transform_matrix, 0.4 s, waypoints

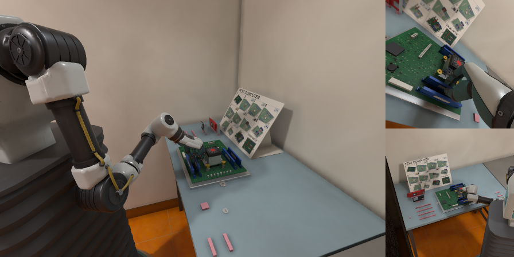R 346 -373 69, 2 -8 -100, 47 -88 8, 2, tips 14 38 124, 23 54 125, 6 55 125, -10 43 56, -22 42 51. Base. Camera -281 -579 510, 87 29 -41, 30 -95 -6
matrix: 0.882 0.471 0.018 0.346 0.471 -0.879 -0.076 -0.373 -0.020 0.075 -0.997 0.069; gripper: 0.002; thumb: 0.014 0.038 0.124; index: 0.023 0.054 0.125; middle: 0.006 0.055 0.125; ring: -0.010 0.043 0.056; little: -0.022 0.042 0.051
base: 0.000 0.000 0.000

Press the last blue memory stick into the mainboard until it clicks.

matrix: 0.882 0.471 0.017 0.346 0.471 -0.879 -0.075 -0.373 -0.020 0.075 -0.997 0.066; gripper: 0.000; thumb: 0.018 0.054 0.118; index: 0.022 0.045 0.122; middle: 0.006 0.048 0.122
